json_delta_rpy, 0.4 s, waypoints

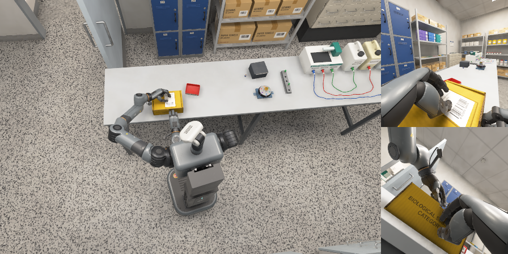R 464 42 951, 83 -15 -53, 52 -10 85, 14, tips 17 32 123, 25 62 124, 6 62 125, -13 40 67. L 568 42 1007, -30 -63 -72, -67 67 -32, 20, tips 18 -32 122, 25 -68 124, 6 -68 124, -13 -40 67. Base. Camera -316 195 2639, 35 -14 -93, -30 -95 3

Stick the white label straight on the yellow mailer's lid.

{"right": {"position": {"x": 0.3, "y": 0.1, "z": 0.0}, "rotation": {"roll": 0.0, "pitch": 0.0, "yaw": -0.1}, "grip": 0.16, "thumb": {"thumb_x": 0.1, "thumb_y": -0.2, "thumb_z": 0.0}, "index": {"index_x": -0.1, "index_y": 0.2, "index_z": 0.1}, "middle": {"middle_x": 0.0, "middle_y": 0.8, "middle_z": 0.3}, "ring": {"ring_x": 0.0, "ring_y": 0.0, "ring_z": 0.6}}, "left": {"position": {"x": -28.5, "y": 6.3, "z": -5.3}, "rotation": {"roll": 0.1, "pitch": 0.1, "yaw": -0.1}, "grip": 0.38, "thumb": {"thumb_x": -4.3, "thumb_y": 16.6, "thumb_z": 2.1}, "index": {"index_x": -0.1, "index_y": 0.0, "index_z": 0.3}, "middle": {"middle_x": 0.0, "middle_y": 0.3, "middle_z": 0.5}, "ring": {"ring_x": 0.0, "ring_y": -0.1, "ring_z": 0.0}}}
